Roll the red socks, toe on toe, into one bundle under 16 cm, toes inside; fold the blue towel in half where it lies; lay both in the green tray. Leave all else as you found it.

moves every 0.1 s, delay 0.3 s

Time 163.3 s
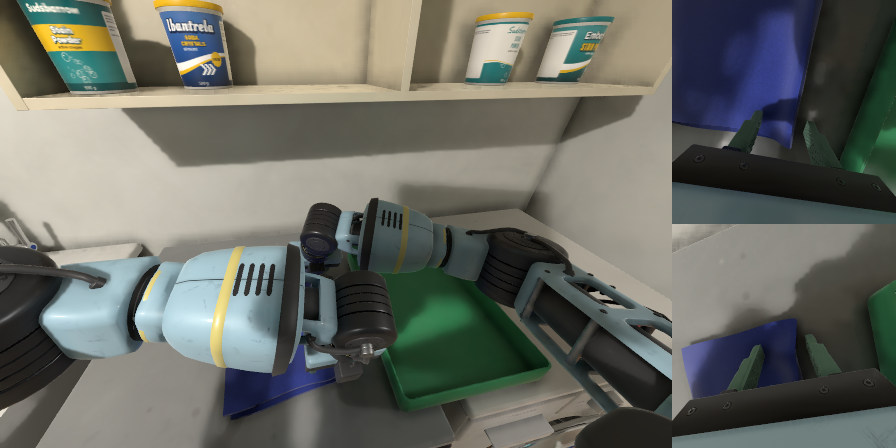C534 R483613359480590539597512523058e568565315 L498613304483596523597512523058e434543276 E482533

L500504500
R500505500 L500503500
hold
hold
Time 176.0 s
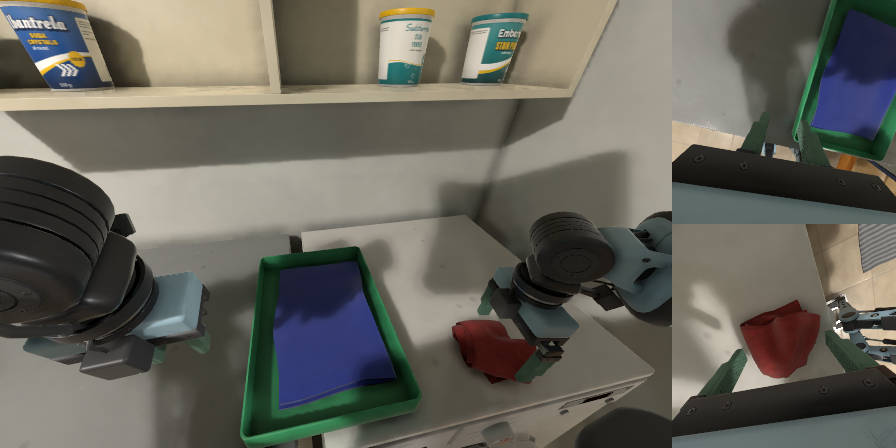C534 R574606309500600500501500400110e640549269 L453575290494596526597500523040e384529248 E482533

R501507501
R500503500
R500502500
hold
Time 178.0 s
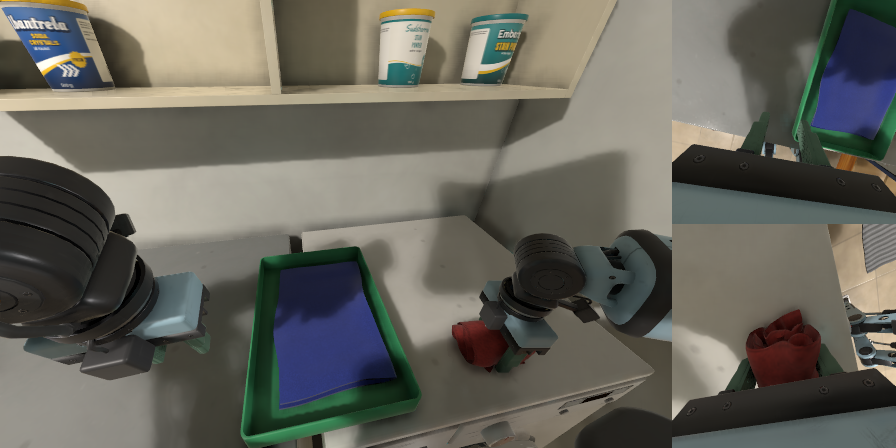C534 R574615311500600499500499400055e639551271 L453575290494596526597500523040e384529248 E482533

R500502501500500500490
R500502501501500500490
R500501500501500500490
R500501500500500500490
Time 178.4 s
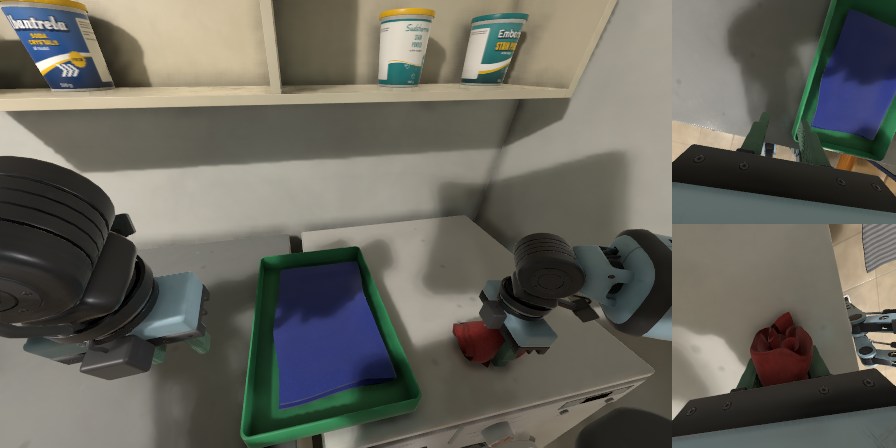C534 R574615312500600499500499400037e639551271 L453575290494596526597500523040e384529248 E482533

R500502501500500500490
hold
R500501500
R500501501501500500490
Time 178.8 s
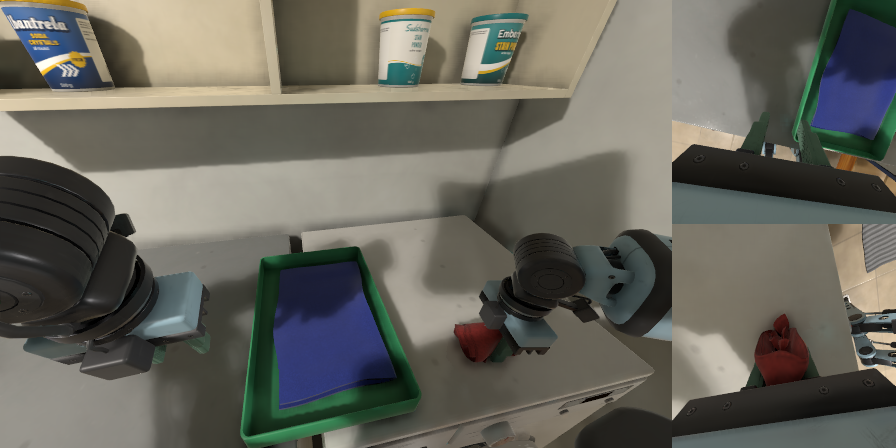C534 R574615311500600499500499400023e639551271 L453575290494596526597500523040e384529248 E482533

R500501501501500500490
R500502501500500500490
R500502501500500500490
R500502501500500500490
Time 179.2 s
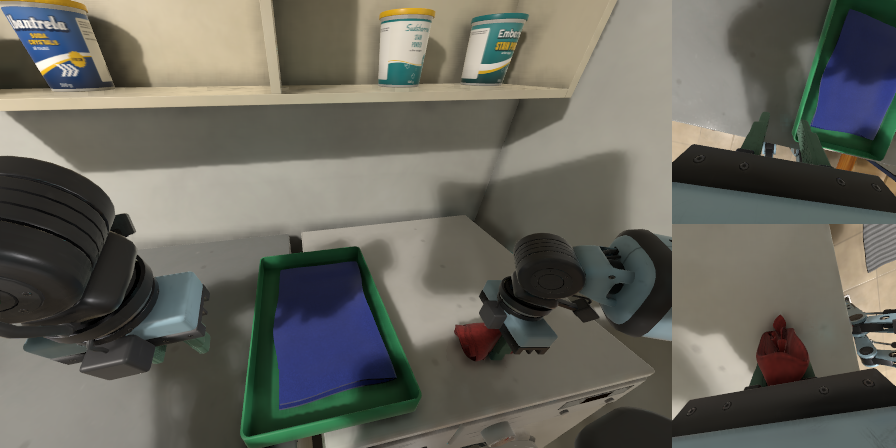C534 R574615312500600500500500400021e639551271 L453575290494596526597500523040e384529248 E482533

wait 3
R500495501
R500487500
R500475498
R499465497500499500500
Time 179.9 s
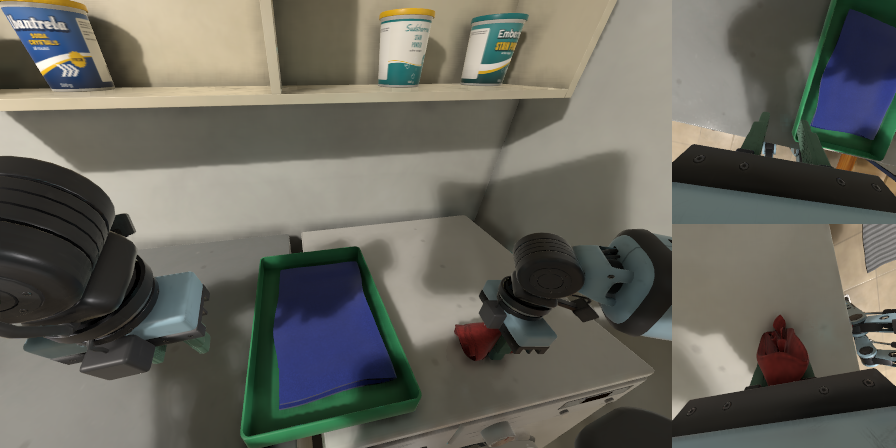C534 R574615312500600499500499400021e639551271 L453575290494596526597500523040e384529248 E482533

R495461498500498500500
R488463500500496500500
R475467504500492500500
R464471507500489500500
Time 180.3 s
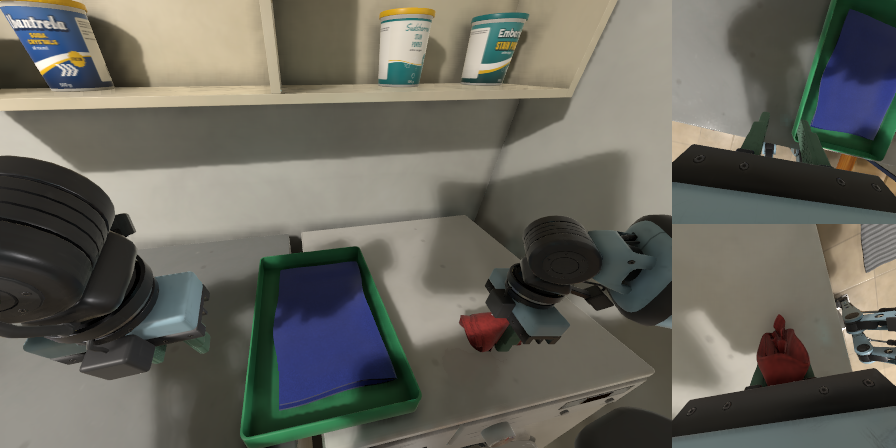C534 R574606311500600500501500400020e639550270 L453575290494596526597500523040e384529248 E482533

R455477509500487500500
R451483509500486500500e462495546
R448490510500486500500e458494544
R447496510500486500500
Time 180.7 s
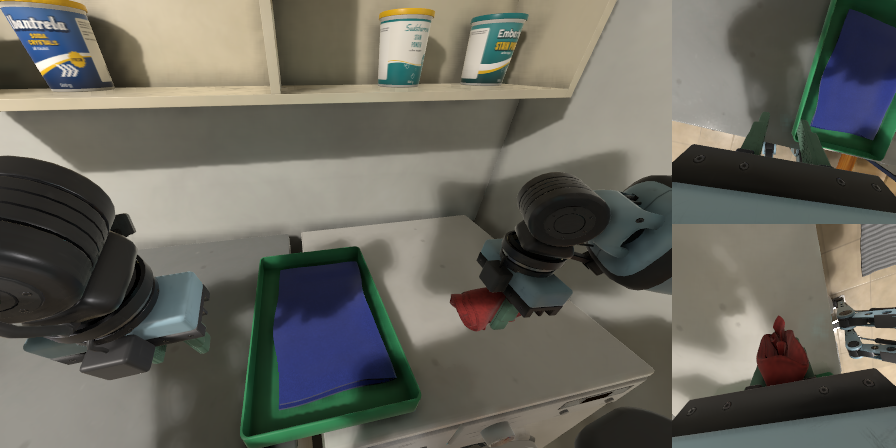C534 R564591313500600501511501401020e633549280 L453575290494596526597500523040e384529248 E482533

R446501510500486500500
R446502511500487500500
R446503511500487501500
R445503511500486501500
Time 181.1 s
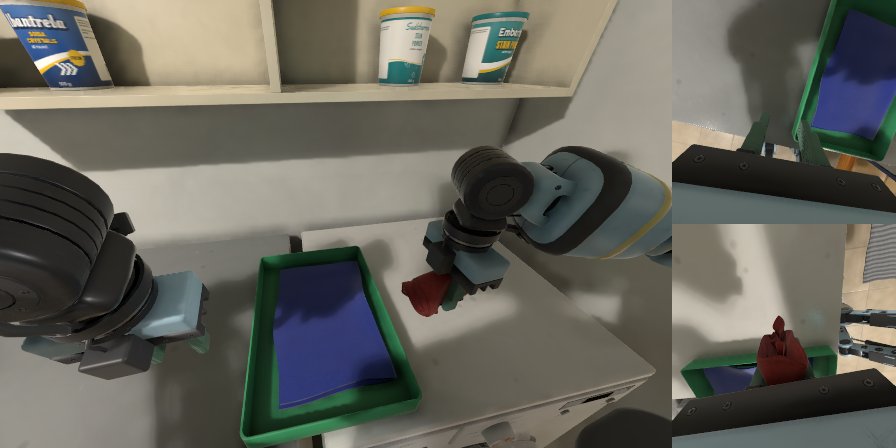C534 R543586317500600500531500405020e616547299 L453575290494596526597500523040e384529248 E482533

R448505510500487500500e453498518
R452509509501488500500
R460516508501490501500
R468524507500492501500
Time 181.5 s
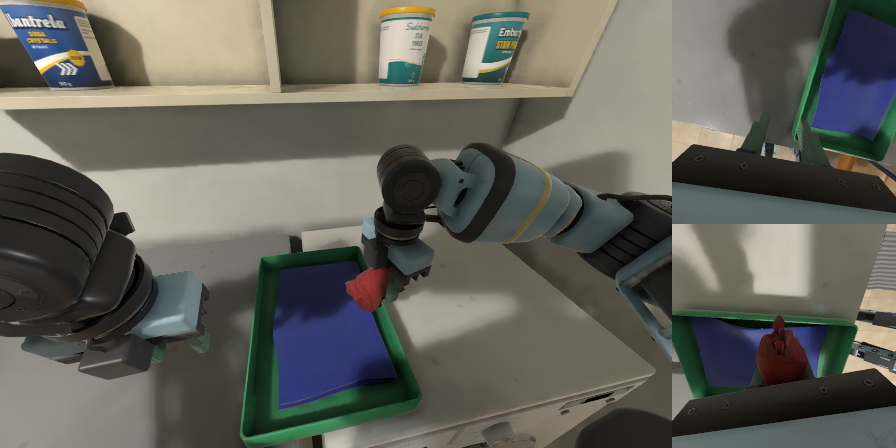C534 R519587321500600500549500413020e594548311 L453575290494596526597500523040e384529248 E482533

R476530506500494500500
R481533505501495500500
R487532503
R492528502500498501500
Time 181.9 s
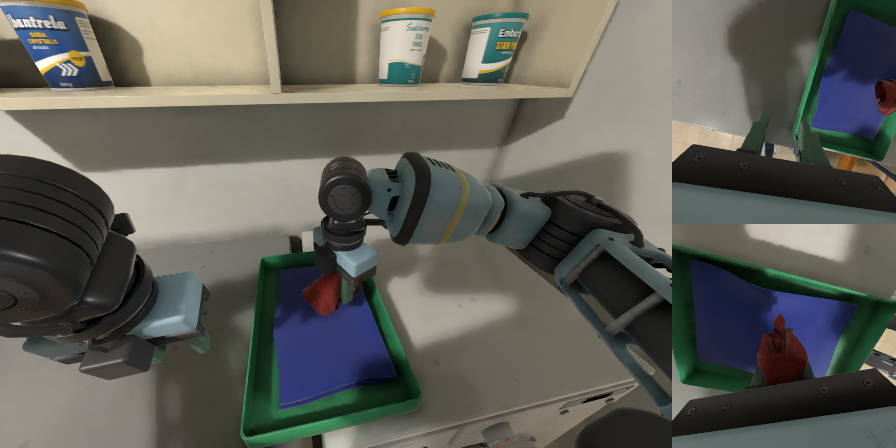C534 R503592324500600500560500420020e578550316 L453575290494596526597500523040e384529248 E482533

R496520501
R499513500500499500540
R500505500501500500540
R500500500500500500540
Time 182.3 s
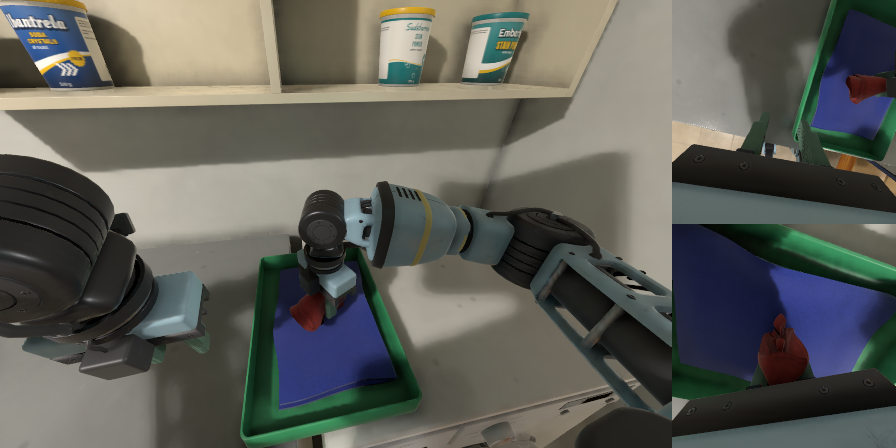C534 R495607326500600500564500424020e572557316 L453575290494596526597500523040e384529248 E482533

R500498501500500500540
R500499501500500500534
hold
hold
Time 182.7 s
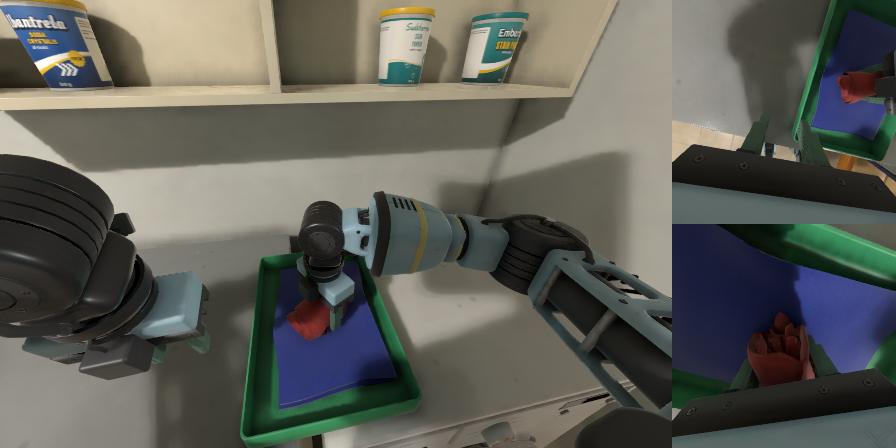C534 R495610326500600500565500424061e572558316 L453575290494596526597500523040e384529248 E482533

hold
hold
hold
hold
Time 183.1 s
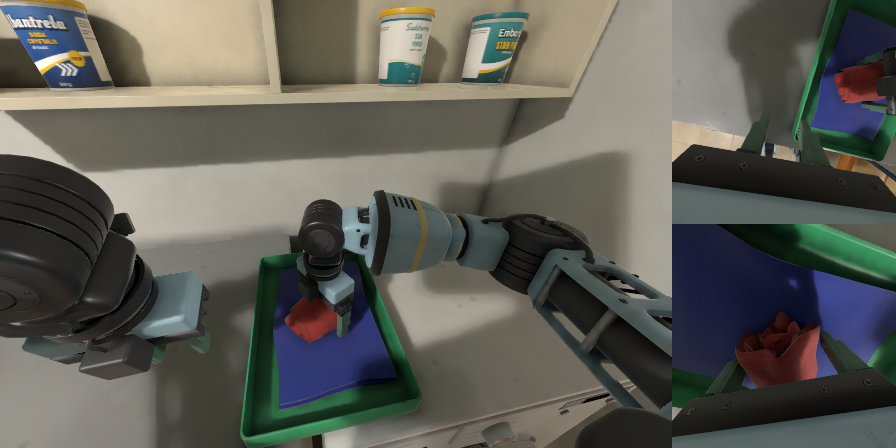C534 R495610326500600500565500424095e571558316 L453575290494596526597500523040e384529248 E482533

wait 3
R500495499
R500488499
R500478500e501487501
R500471500e500483501
R501466500e499481501
R502465499e499482501
R510468497501500500500e509484499
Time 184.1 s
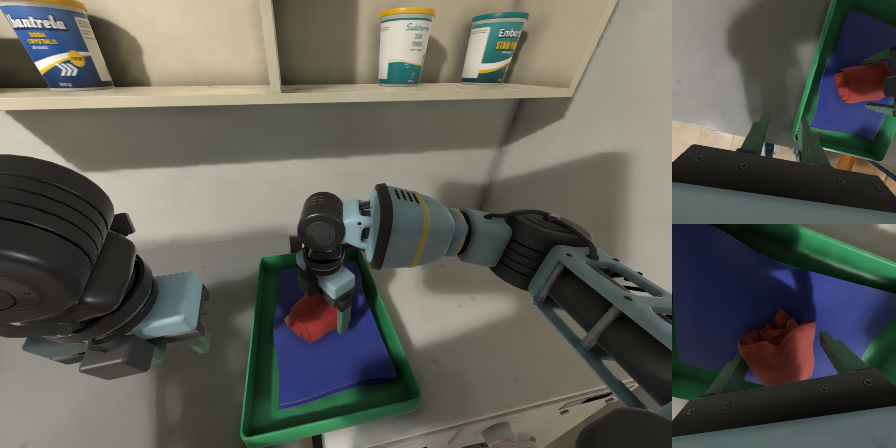C534 R495605326500600500565500424095e571555316 L453575290494596526597500523040e384529248 E482533

R520472496503500500500
R533477493505500501500
R544483491506500500500
R549483490507500500500
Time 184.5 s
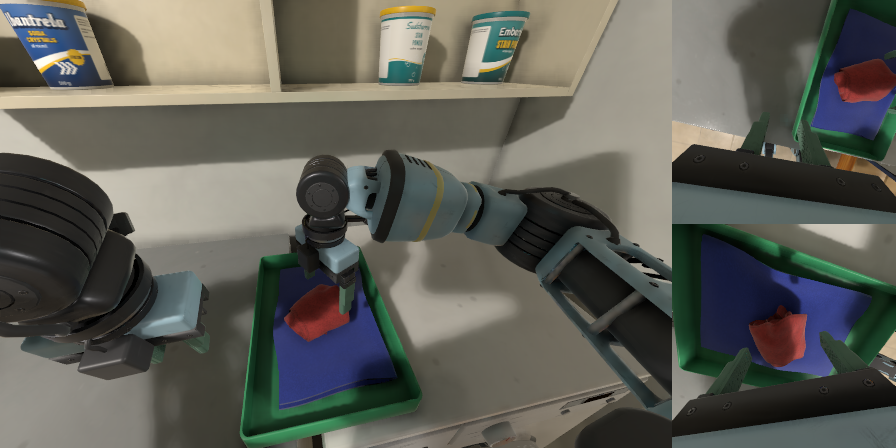C534 R497590325500600501565501424095e573548317 L453575290494597526597500523040e384529248 E482533

R550483490507500500500
R551484489507500501500
R551484489507500501500
R551484489507500500500e549493471
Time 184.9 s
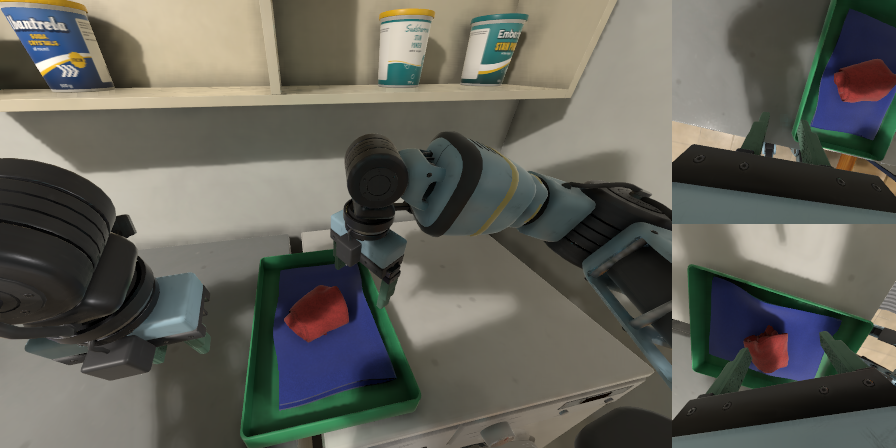C534 R513582322499599510565509424095e589545313 L453575290495596526597500522040e384529248 E482533

R551483490507500500500
R549484490506500500500
R545485491506500500500
R534490493504500500500
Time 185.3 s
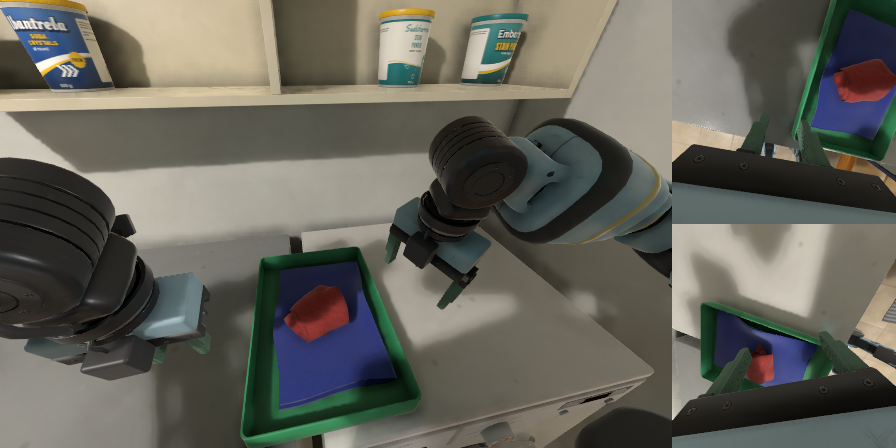C534 R535575318497598521565518426095e611542302 L453575290495596526597500522040e384529248 E482533

R522493495503500500500
R511496498
hold
hold
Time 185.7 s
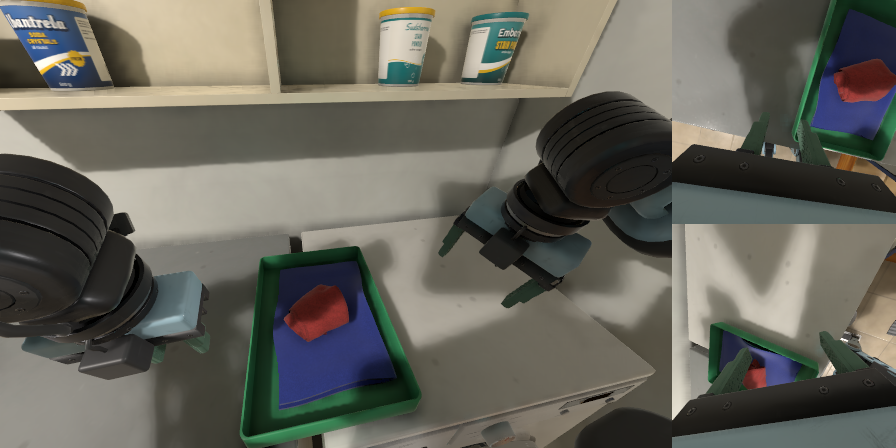C534 R554568314496595530565525428095e628542287 L453575290494596526597500522040e384529248 E482533

hold
hold
hold
hold
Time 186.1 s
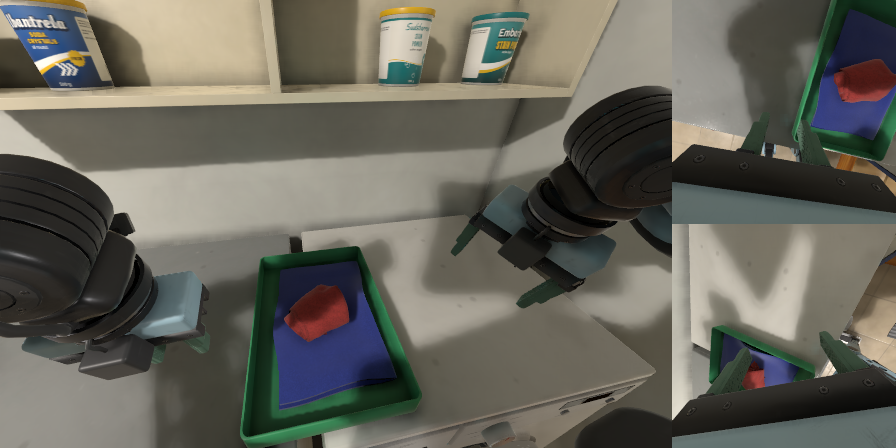C534 R557567313497595531565526428095e630542285 L453575290494596526597500523040e384529248 E482533

hold
hold
hold
hold
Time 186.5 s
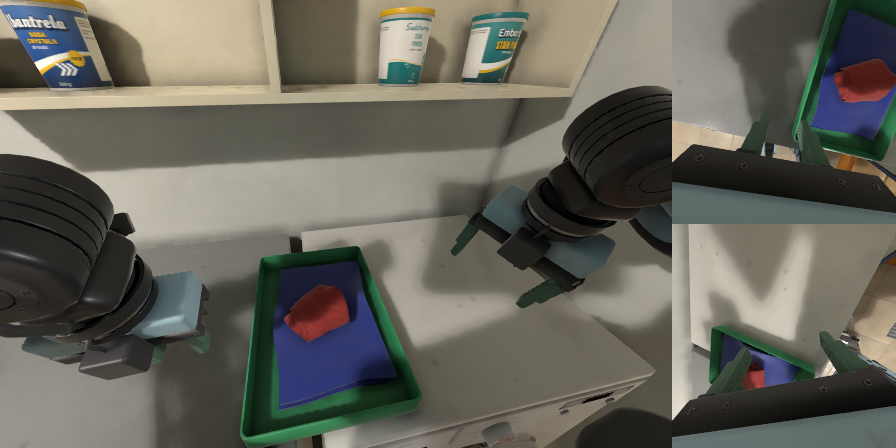C534 R557567313497595531565526428095e630542285 L453575290494596526597500523040e384529248 E482533

hold
hold
hold
hold
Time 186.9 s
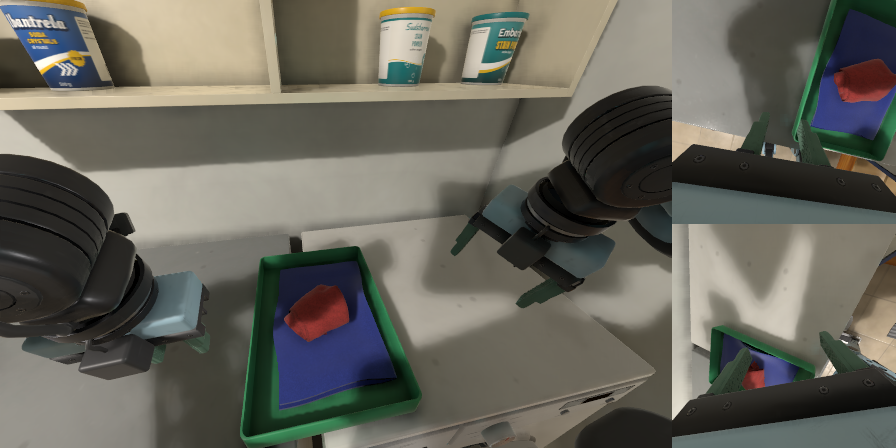C534 R557567313497595531565526428095e630542285 L453575290494596526597500523040e384529248 E482533

done
